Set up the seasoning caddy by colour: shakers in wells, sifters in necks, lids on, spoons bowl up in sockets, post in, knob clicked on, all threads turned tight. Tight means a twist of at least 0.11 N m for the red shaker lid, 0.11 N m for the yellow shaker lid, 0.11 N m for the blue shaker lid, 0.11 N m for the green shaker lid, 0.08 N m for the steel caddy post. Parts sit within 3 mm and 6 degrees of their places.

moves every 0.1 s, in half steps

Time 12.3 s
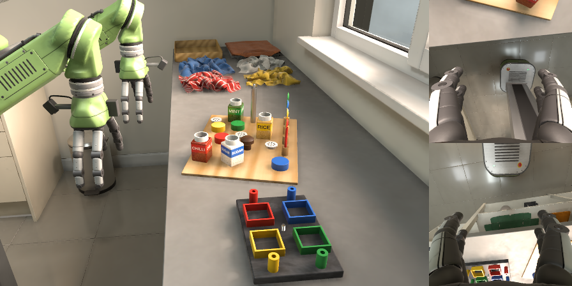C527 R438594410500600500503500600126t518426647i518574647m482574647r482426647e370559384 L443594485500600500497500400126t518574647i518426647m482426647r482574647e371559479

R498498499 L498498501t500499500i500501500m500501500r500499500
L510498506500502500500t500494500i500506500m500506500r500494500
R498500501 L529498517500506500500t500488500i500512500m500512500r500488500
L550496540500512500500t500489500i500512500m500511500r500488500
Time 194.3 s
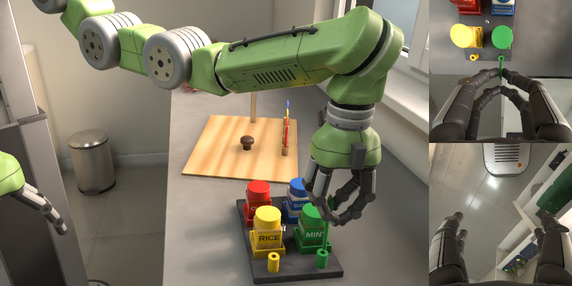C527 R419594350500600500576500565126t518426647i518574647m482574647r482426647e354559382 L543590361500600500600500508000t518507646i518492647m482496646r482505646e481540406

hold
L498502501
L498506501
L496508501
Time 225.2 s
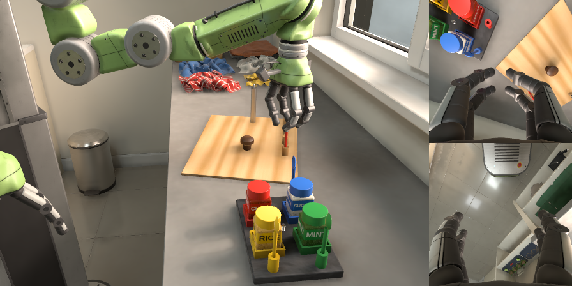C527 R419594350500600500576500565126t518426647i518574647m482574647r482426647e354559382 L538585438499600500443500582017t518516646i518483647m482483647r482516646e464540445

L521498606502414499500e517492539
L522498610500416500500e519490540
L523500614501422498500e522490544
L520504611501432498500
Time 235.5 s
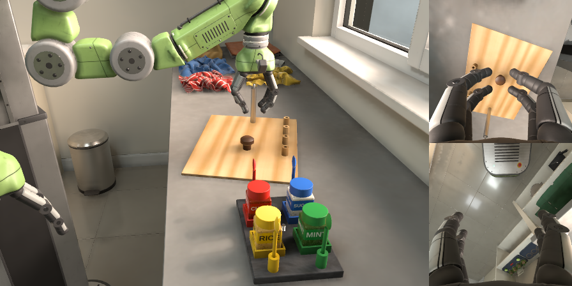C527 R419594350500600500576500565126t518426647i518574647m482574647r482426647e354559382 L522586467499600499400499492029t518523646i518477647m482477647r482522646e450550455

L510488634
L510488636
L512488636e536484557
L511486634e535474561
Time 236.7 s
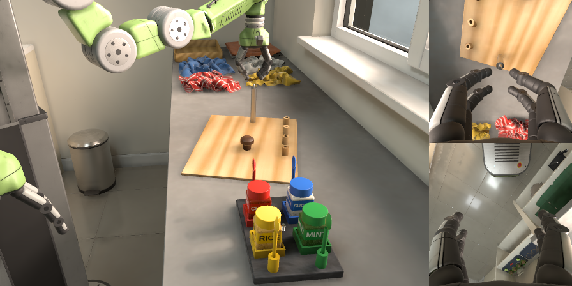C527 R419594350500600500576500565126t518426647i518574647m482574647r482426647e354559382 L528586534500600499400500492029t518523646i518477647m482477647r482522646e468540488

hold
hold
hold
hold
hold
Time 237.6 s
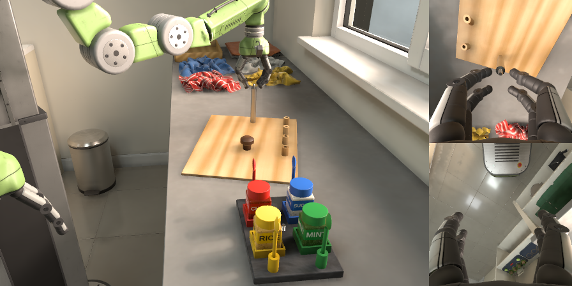C527 R419594350500600500576500565126t518426647i518574647m482574647r482426647e354559382 L528594533500600500400500492029t518523646i518477647m482477647r482522646e468545487

L498530501t500496500i500505500m500505500r500496500
L498518501i500505500m500505500
L498508499t500496500i500505500m500505500r500496500
Lt500496500i500505500m500505500r500496500
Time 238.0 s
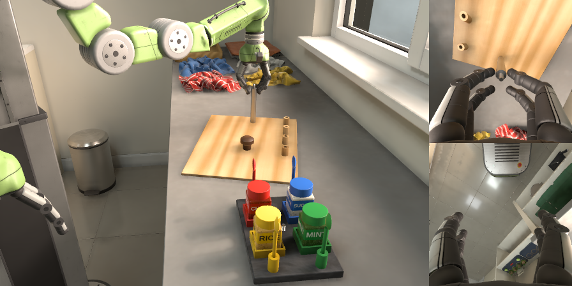C527 R419594350500600500576500565126t518426647i518574647m482574647r482426647e354559382 L528598534500600500400500492019t518518646i518483647m482483647r482518646e467547487

Lt500496500i500505500m500505500r500496500
Lt500496500i500505500m500505500r500496500
Lt500501500i500501500m500505500r500496500
Li500500499m500505500r500496500
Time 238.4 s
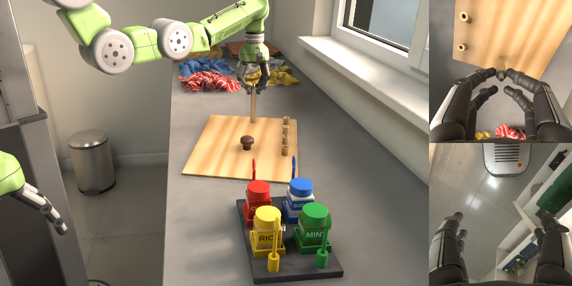C527 R419594350500600500576500565126t518426647i518574647m482574647r482426647e354559382 L528598533500600500400500492016t518517647i518485647m482489647r482514646e467547487

Lm500506500r500496500
Lm500506500r500496501
Lr500496500
Lr500495500
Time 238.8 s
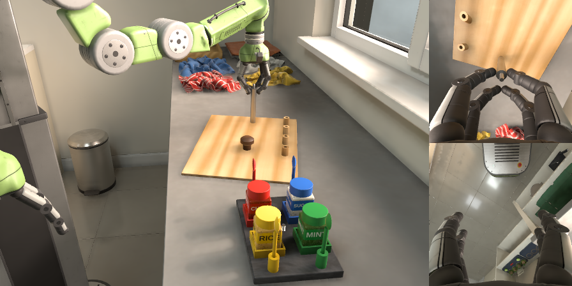C527 R419594350500600500576500565126t518426647i518574647m482574647r482426647e354559382 L528598533500600500400500492017t518518646i518485646m482495647r482509647e467547487

hold
Lt500491497i500513495m500514493r500487494
Lt500481492i500526488m500527484r500475485
Lt500475488i500534481m500535476r500467478
Li500532481
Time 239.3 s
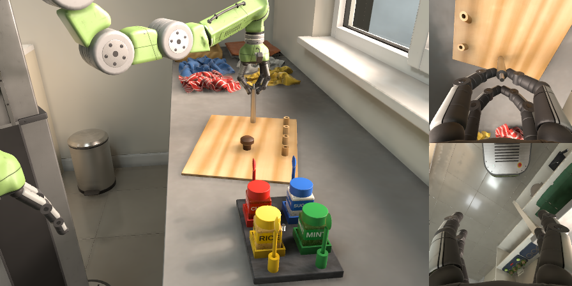C527 R419594350500600500576500565126t518426647i518574647m482574647r482426647e354559382 L528598533500600500400500492012t518515646i518487646m482497646r482506646e467547487

Li500532481
hold
hold
L496486485
L494474464
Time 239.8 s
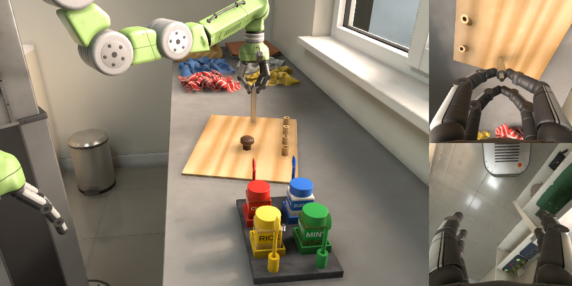C527 R419594350500600500576500565126t518426647i518574647m482574647r482426647e354559382 L528596531500600500400500492011t518515646i518487645m482497646r482506646e467547486

L494468433500492500500
L493466406500484500500
L494468386500476500500
L494470377498470501500
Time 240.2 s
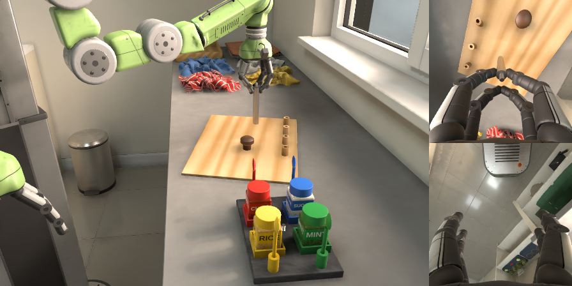C527 R419594350500600500576500565126t518426647i518574647m482574647r482426647e354559382 L527590510501600501402501478011t518515646i518487645m482497646r482506646e462546475

L493474374499466502500e474488441
L491476376499466502500e477498444
L493484375498464501500e478508450
L493490374498462501500e481510453
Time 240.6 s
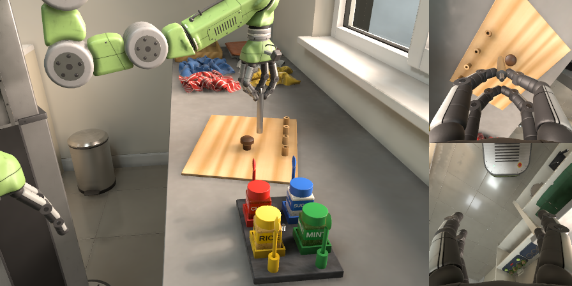C527 R419594350500600500576500565126t518426647i518574647m482574647r482426647e355559382 L526586483501600501411501454011t518515646i518487645m482497646r482506646e456546463

Re500498500 L492494372496460501500e484514455
L492496372498462501500e487514458
L492500372498464501500e491510459
L493500374498464501500e494506462
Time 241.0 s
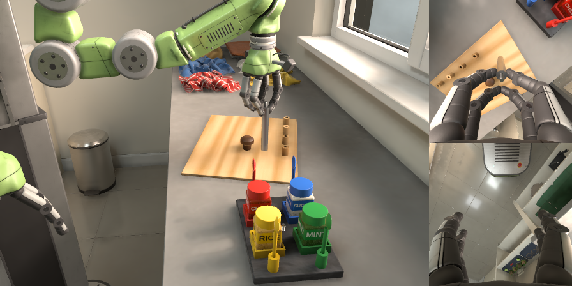C527 R419594350500600500576500565126t518426647i518574647m482574647r482426647e354559382 L525585456500600501428501431011t518515646i518487645m482497646r482506646e452549453

L492498378498468501500e496498464
L491498384498474501500e499496465
L494498402498480501500e502498470
L495498421498484501500e504500476
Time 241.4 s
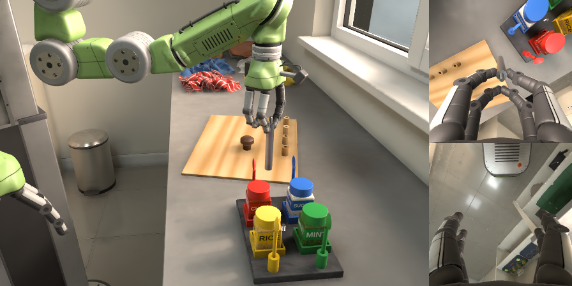C527 R419594350500600500576500565126t518426647i518574647m482574647r482426647e354559382 L524585433500600501441501419011t518515646i518487645m482497646r482506646e452549446

L495498445e502498483
L495498468e501498489
L496498485e499500496
L496498495498500499500e499502498
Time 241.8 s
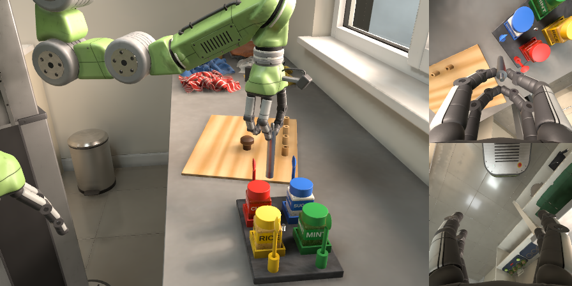C527 R419594350500600500576500565126t518426647i518574647m482574647r482426647e354559382 L524585426500600500443500418011t518515646i518487645m482497646r482506646e453548443

Le498502501
hold
L498498499
L499498480
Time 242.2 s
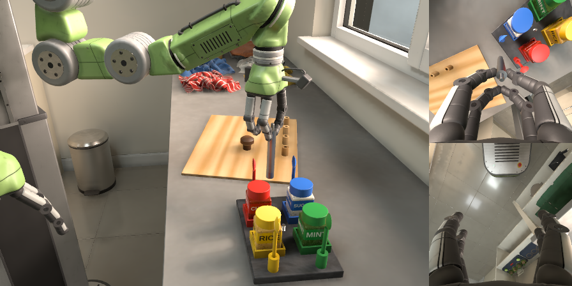C527 R419594350500600500576500565126t518426647i518574647m482574647r482426647e354559382 L524586425500600500443500418011t518515646i518487645m482497646r482506646e453548443

L501500458
L504502437
L503504420
L504502414e523502463
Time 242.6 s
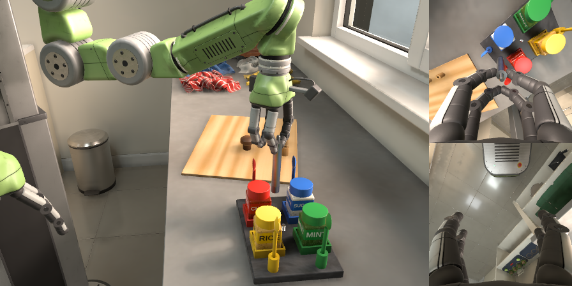C527 R419594350500600500576500565126t518426647i518574647m482574647r482426647e354559382 L525587411500600500443500418011t518515646i518487645m482497646r482506646e456547438

L502504415e519496462
L502504423e517486464
L500506432e514484469
L499508451e510492477
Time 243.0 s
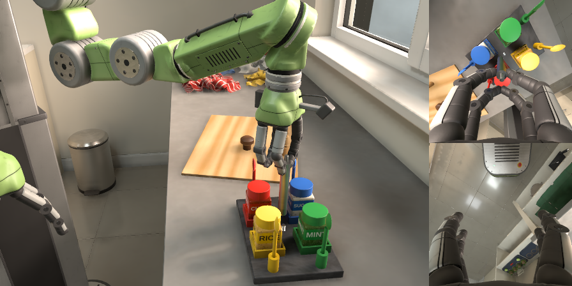C527 R419594350500600500576500565126t518426647i518574647m482574647r482426647e354559382 L526588394500600500443500418011t518515646i518487645m482497646r482506646e460545430

L500508471e507498486
L499506488
hold
hold
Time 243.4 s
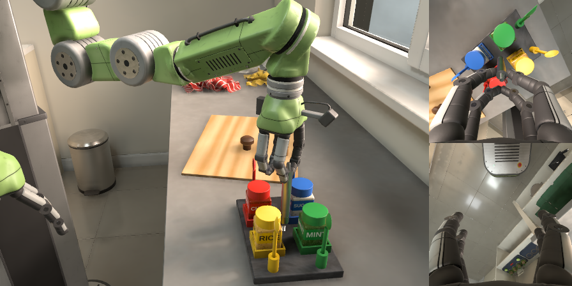C527 R419594350500600500576500565126t518426647i518574647m482574647r482426647e354559382 L526590392500600500443500418011t518515646i518487645m482497646r482506646e461545428

hold
L498500501
L498504501
L498506501
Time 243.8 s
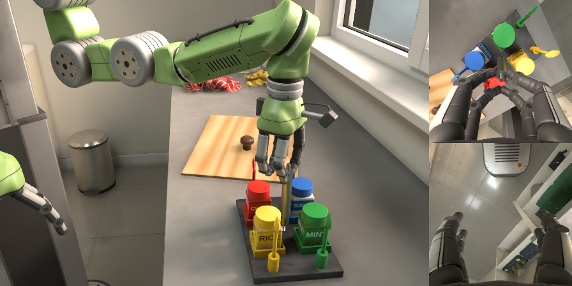C527 R419594350500600500576500565126t518426647i518574647m482574647r482426647e354559382 L526591392500600500443500418011t518515646i518487645m482497646r482506646e461545428

L496506501
L496506501
L496508501
L498508501
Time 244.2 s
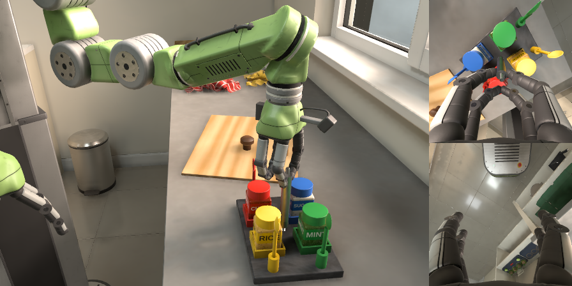C527 R419594350500600500576500565126t518426647i518574647m482574647r482426647e354559382 L526593392500600500443500418011t518515646i518487645m482497646r482506646e460547428

L498506501
L498506501
L498508501
L496506501
